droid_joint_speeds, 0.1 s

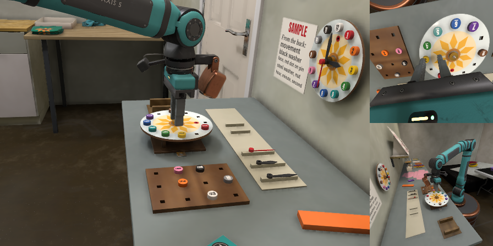R joints -22 -9 116 1 74 23, 514 185 94, -1 2 -100, 2 100 2, 30. Base. Camera 288 -531 414, 30 86 -41, 95 -31 5

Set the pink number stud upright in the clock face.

[0.39, -0.13, 0.26, 0.01, -0.15, -1.62, 0.73, 0.000, 0.000, 0.00]
